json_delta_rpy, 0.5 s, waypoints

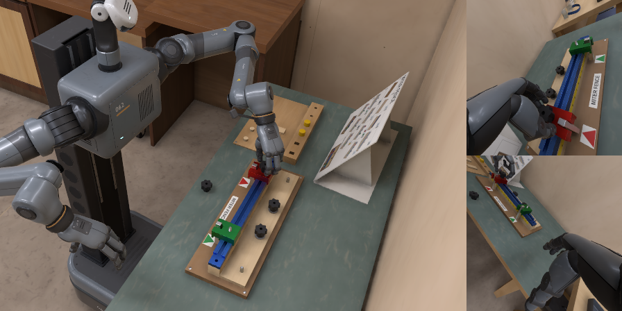R 339 -420 182, 0 0 -100, 91 42 0, 96, tips 17 -13 122, 29 106 123, 6 107 125, -18 107 121. L 519 128 114, 0 0 -100, -83 56 1, 44, tips 17 -17 124, 26 -77 124, 6 -77 124, -13 -40 66. Camera 907 -858 1179, -32 64 -70, 86 50 6

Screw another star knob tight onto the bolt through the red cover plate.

{"right": {"position": {"x": -0.4, "y": -0.7, "z": 0.0}, "thumb": {"thumb_x": -0.1, "thumb_y": 0.1, "thumb_z": 0.0}, "index": {"index_x": 0.0, "index_y": -0.1, "index_z": 0.0}, "middle": {"middle_x": 0.0, "middle_y": -0.1, "middle_z": 0.0}, "ring": {"ring_x": 0.0, "ring_y": -0.1, "ring_z": 0.0}}, "left": {"position": {"x": 2.4, "y": -1.0, "z": -0.4}, "rotation": {"roll": -0.2, "pitch": -0.3, "yaw": 56.2}, "thumb": {"thumb_x": -0.1, "thumb_y": -0.1, "thumb_z": 0.0}, "index": {"index_x": 0.4, "index_y": -0.4, "index_z": 0.0}, "middle": {"middle_x": 0.0, "middle_y": -0.1, "middle_z": 0.0}, "ring": {"ring_x": -0.1, "ring_y": -0.1, "ring_z": 0.0}}}
